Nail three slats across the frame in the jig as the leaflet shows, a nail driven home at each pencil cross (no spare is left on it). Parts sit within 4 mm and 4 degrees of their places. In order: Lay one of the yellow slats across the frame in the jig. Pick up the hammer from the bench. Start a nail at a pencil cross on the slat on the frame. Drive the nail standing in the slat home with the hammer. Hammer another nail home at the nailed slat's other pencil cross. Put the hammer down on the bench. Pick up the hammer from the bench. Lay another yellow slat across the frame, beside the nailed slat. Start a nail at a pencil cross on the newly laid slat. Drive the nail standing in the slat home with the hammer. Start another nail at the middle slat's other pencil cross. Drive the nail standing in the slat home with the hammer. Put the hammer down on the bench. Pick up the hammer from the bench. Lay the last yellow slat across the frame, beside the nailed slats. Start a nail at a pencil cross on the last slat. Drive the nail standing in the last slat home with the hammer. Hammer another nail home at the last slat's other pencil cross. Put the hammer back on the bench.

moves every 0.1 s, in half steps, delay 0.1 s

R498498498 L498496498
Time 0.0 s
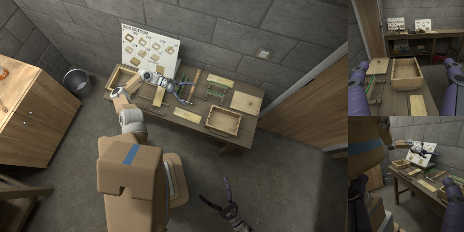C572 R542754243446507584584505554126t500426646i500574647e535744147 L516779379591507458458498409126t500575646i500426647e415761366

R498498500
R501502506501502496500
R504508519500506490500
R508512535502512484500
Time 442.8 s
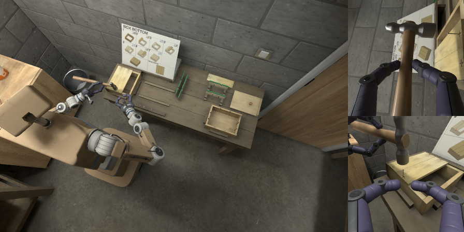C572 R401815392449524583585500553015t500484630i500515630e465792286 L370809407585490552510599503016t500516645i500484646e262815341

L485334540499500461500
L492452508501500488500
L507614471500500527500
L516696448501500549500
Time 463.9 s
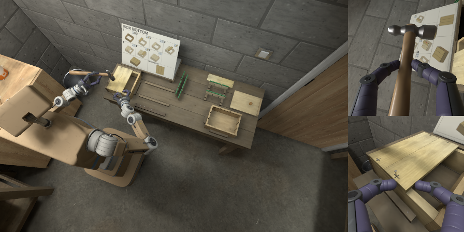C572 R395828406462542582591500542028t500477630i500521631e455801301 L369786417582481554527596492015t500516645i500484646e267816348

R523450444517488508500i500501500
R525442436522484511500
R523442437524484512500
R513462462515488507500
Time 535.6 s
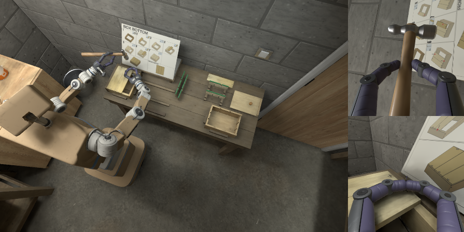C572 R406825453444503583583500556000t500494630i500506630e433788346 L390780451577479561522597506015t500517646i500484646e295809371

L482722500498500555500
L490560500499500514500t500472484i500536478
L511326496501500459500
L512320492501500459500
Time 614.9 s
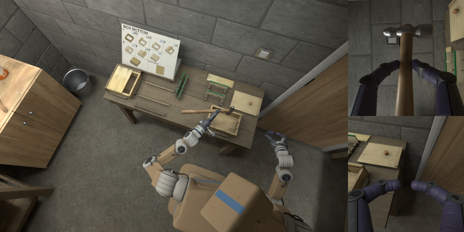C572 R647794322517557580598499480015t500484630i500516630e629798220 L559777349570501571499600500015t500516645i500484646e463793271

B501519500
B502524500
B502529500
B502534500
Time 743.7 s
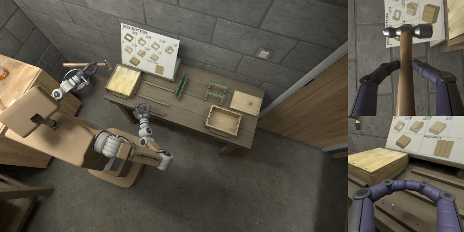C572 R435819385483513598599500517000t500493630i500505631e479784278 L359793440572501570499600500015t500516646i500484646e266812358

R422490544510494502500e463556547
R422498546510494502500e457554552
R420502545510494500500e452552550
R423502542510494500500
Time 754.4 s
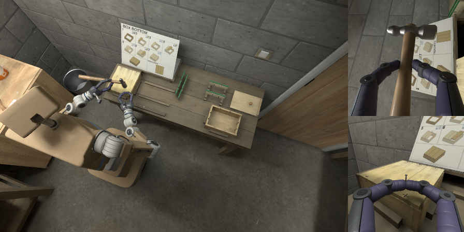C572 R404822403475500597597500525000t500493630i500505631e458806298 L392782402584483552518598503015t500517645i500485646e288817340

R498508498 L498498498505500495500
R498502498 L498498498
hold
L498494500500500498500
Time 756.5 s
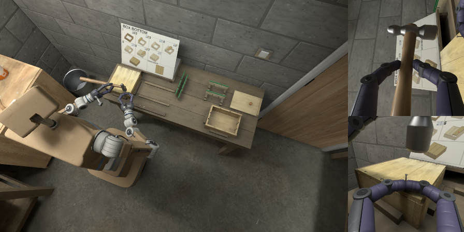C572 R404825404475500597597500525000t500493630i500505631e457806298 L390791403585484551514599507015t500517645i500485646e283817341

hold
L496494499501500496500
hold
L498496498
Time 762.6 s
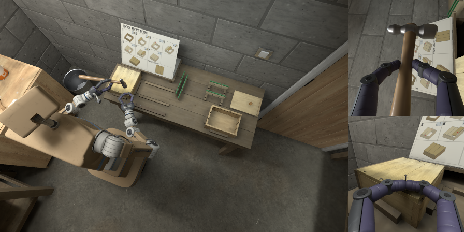C572 R405825403475500597597500525000t500493630i500505631e457806297 L391783402584484552517599502015t500517645i500485646e287817341

L490530500503500505500
L481562502504500511500
L477576503505500515500
L479568503505502513500
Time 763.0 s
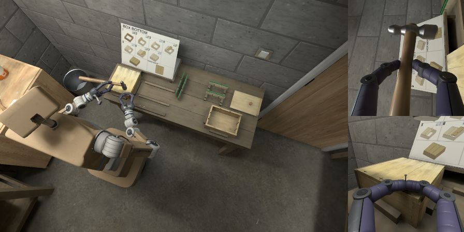C572 R405825403475500597597500525000t500493630i500505631e457806297 L389792403585488552511599504015t500517645i500485646e283817340

L487542501505502507500
L494512499502500502500
hold
hold
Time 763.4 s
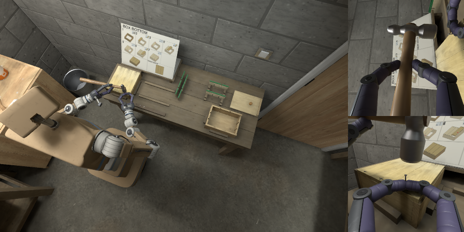C572 R405825403475500597597500525000t500493630i500505631e457806297 L387800403586492551505600506015t500517645i500485646e278817341

hold
Lt500472486i500538475
L502478498499500494500
L511450496499500485500
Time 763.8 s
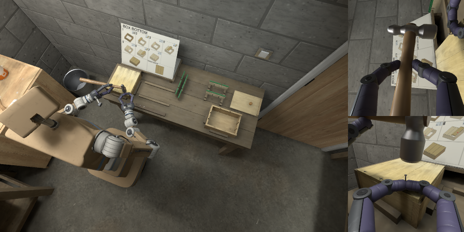C572 R405825403475500597597500525000t500493630i500505631e457806297 L387800403586492551505600506015t500517645i500485646e278817341

L516430493500500482500
L518422494501500480500
L512436494500500482500
R498500500 L505468497
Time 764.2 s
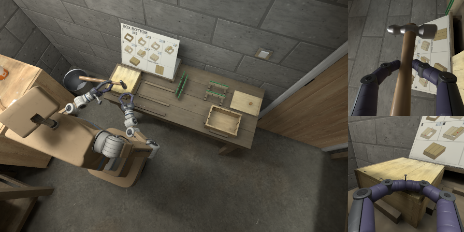C572 R405825403475500597597500525000t500493630i500505631e457806297 L391786402584482551518598506015t500517645i500485646e284817341

L498490498
hold
hold
L472622506503500531500
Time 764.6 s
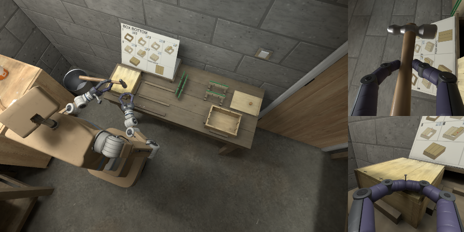C572 R405825403475500597597500525000t500493630i500505631e457806297 L391784402584480551520598506015t500517645i500485646e286817341

L451708509504500552500
L481552502501500513500
L533344491496500462500
L539336490497500460500i500534480
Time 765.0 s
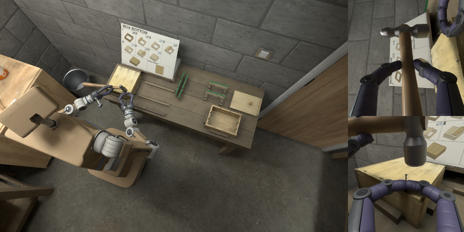C572 R404825403475500597597500525000t500493630i500505631e457806297 L387799403585489551508599507015t500519646i500487645e277817340

R503498497 L514434493i500536477
hold
hold
hold
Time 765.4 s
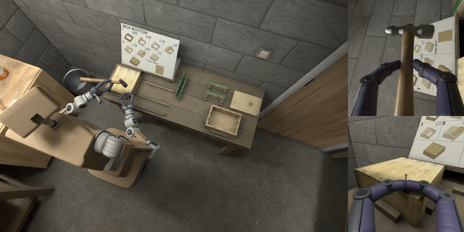C572 R405825403475500597597500525000t500493630i500505631e457806297 L391784402584480551520598506015t500518646i500486646e286817341

hold
L502486498497500503500
L504478499494498507500
L502482498
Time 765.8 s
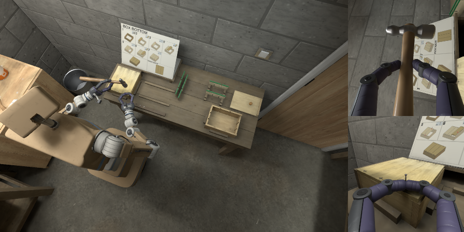C572 R405825403475500597597500525000t500493630i500505631e457806297 L392782402584484552516599504015t500518646i500486646e288817341

hold
hold
hold
L470622505503500531500
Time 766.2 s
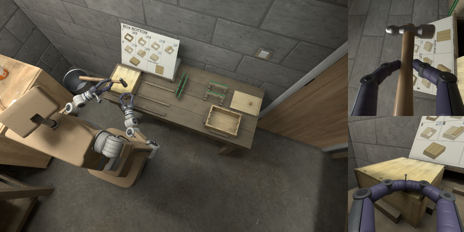C572 R405825403475500597597500525000t500493630i500505631e457806297 L392782402584485552516599503015t500518646i500486646e288817341

L449706509504500552500
L481548502501500513500
L535342492497500460500
L540334489495500460500i500535479
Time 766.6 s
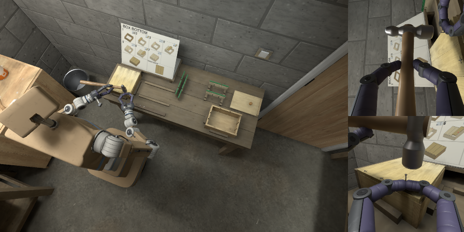C572 R404825403475500597597500525000t500493630i500505631e457806297 L388796403585494552504600505015t500518646i500486646e279817340

L510456494498500489500
L470612505504500528500
L448694511505500548500
L484536500500500508500
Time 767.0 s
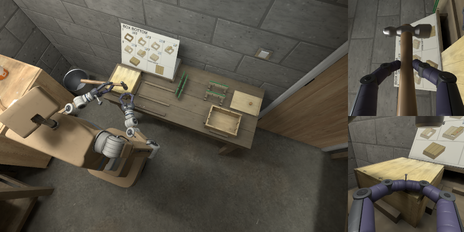C572 R405825403475500597597500525000t500493630i500505631e457806297 L388800403585497552500600505015t500517646i500486646e283817340

L535340490495500460500i500539476
L540336489497500460500t500471485i500536478
L510454494501500488500i500539476
L470612503504500528500
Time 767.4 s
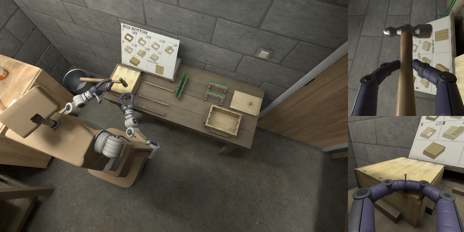C572 R405825403475500597597500525000t500493630i500505631e457806297 L392783402584486552515599503015t500517645i500485646e288817340

L448692511505500548500
L485534501500500508500
L535340490495500460500
L542330489497500458500i500536477
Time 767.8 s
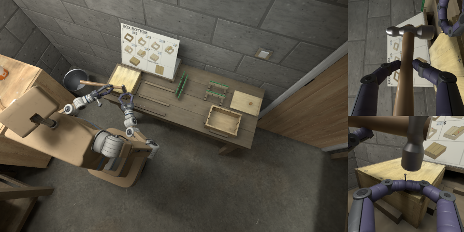C572 R404825403475500597597500525000t500493630i500505631e457806297 L388797403585495552504600504015t500517645i500485647e279817340

L514434493t500473486i500539475
hold
hold
hold
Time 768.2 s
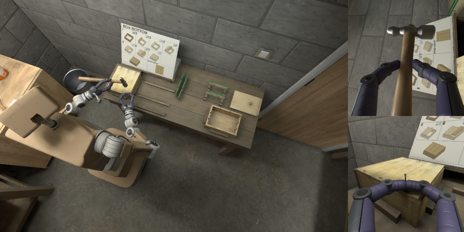C572 R405825403475500597597500525000t500493630i500505631e457806297 L392782402584485552516599503015t500517645i500485646e289817340

hold
hold
hold
L495492497502500490500
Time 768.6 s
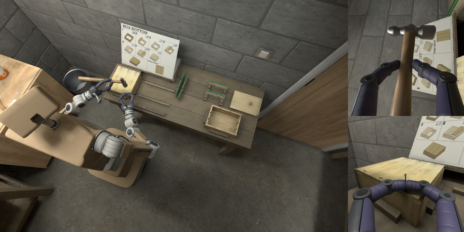C572 R405825403475500597597500525000t500493630i500505631e457806297 L392782402584485552516599504015t500517645i500485646e289817340

L493488496506502485500
L493492496
hold
L498494498
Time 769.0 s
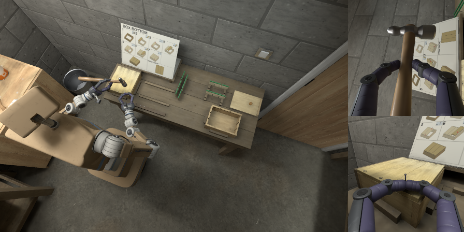C572 R405825403475500597597500525000t500493630i500505631e457806297 L391781402583479551521598506015t500517645i500485646e287817340

L498494498
hold
hold
L472622504502500529500
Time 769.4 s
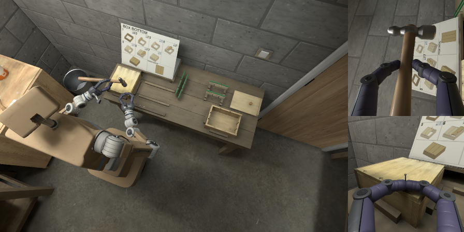C572 R405825403475500597597500525000t500493630i500505631e457806297 L391781402583479551521598506015t500517645i500485646e287817340

L454708506501500551500
L484546500500500510500
L530340495499500461500
L535338492499500461500
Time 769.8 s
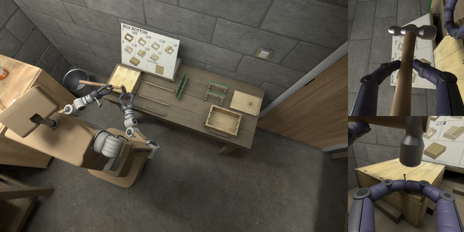C572 R404825403475500597597500525000t500493630i500505631e457806297 L387796402585489551509599506015t500517645i500485646e278817339

L510448494501500488500
L473616502502500529500e444496504
L453694508501500549500e417492504
L485540503500500508500e481498502
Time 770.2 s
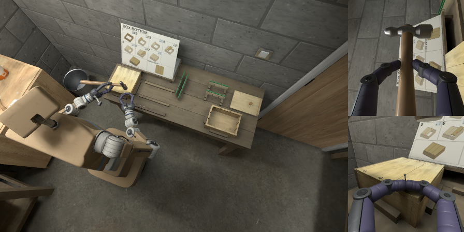C572 R405825403475500597597500525000t500493630i500505631e457806297 L387799402586492551506600506015t500518646i500486646e281817340

L530342493499500459500e565506505
L537334492499500459500
L510450494501500488500
L473616502502500529500
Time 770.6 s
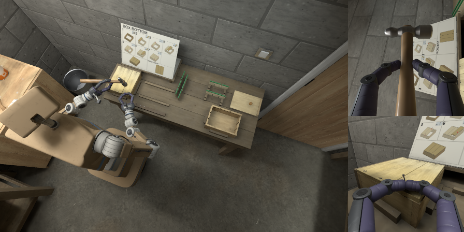C572 R405825403475500597597500525000t500493630i500505631e457806297 L391782402584479551521598506015t500518645i500486646e286817341

L454694506501500549500
L485540501500500510500
L532336495499500459500
L537332492499500459500
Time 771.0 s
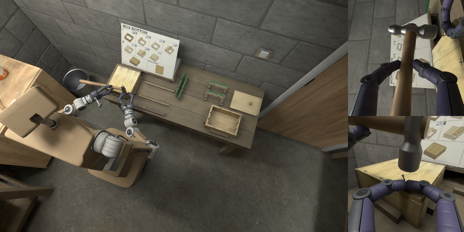C572 R404825403475500597597500525000t500493630i500506631e457806297 L387797402586490551508599506015t500517645i500485646e277817340

L514426493500500482500
hold
hold
hold
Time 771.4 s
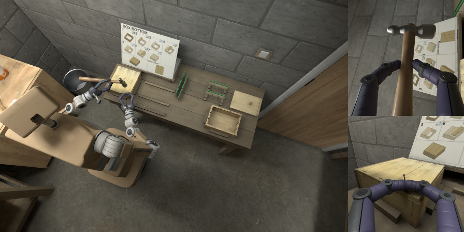C572 R405825403475500597597500525000t500493630i500505631e457806297 L391782402584479551521598506015t500518645i500486646e286817340

hold
R500498498
hold
R502500500
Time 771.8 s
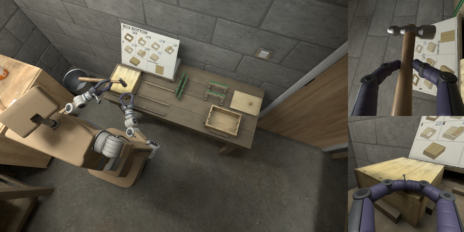C572 R405825403475500597597500525000t500493630i500505631e457806297 L391782402584479551521598506015t500518645i500486646e286817340

hold
hold
R500500498
hold
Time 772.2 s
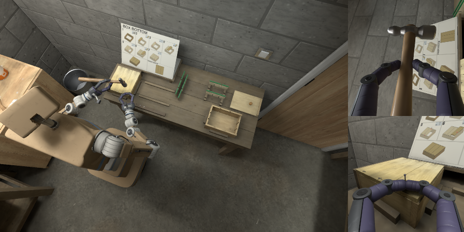C572 R405825403475500597597500525000t500493630i500505631e457806297 L391782402584479551521598506015t500518645i500486646e286817340

hold
R498496498 L496496499498500498500
R497492497 L492498500
R494492499 L489500502498500498500
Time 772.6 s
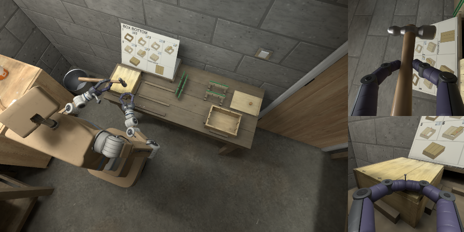C572 R405825403475500597597500525000t500493630i500505631e458806297 L390782402583479551521598505015t500518645i500486646e286817340

R492492498 L492498500
L494496499
L496496499
hold
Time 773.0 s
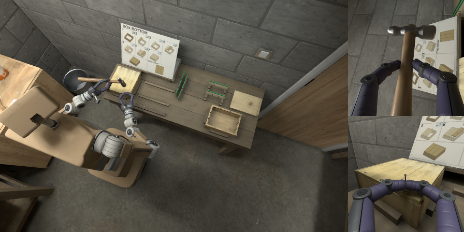C572 R404824403475500597597500525000t500493630i500505631e457806297 L389782402583479551521598505015t500518645i500486646e285817340

R498498500
hold
L498496498
L494516499499500504500
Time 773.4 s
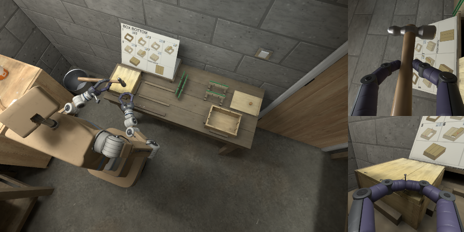C572 R404824403475500597597500525000t500493630i500505631e457806297 L389782402583479551521598505015t500518645i500486646e285817340

L477624503499500531500
L464698504501500551500
L488536499500500510500
L526338494499500461500
